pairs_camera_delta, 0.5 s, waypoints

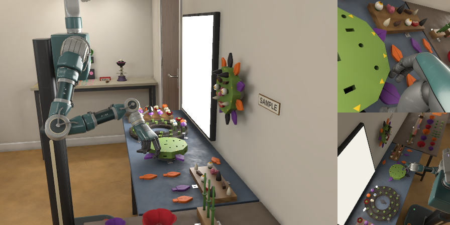R -82 182 1394, 1 96 28, 73 19 -66, 51, tips 15 12 124, 24 79 126, 6 79 125, -10 41 58, -22 40 53. Base. Camera 626, -1 -96 -28

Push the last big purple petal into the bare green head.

position x=+16 y=-16 z=-31 rotation rx=-0.1 ry=+0.0 rz=-0.1 grip=+11 thumb thumb_x=+0 thumb_y=-4 thumb_z=+0 index index_x=+0 index_y=+7 index_z=+0 middle middle_x=+0 middle_y=+7 middle_z=+0 ring ring_x=+0 ring_y=-1 ring_z=+7 little little_x=+0 little_y=-1 little_z=+5 | base forward=+0 left=+0 turn_left=+0.0
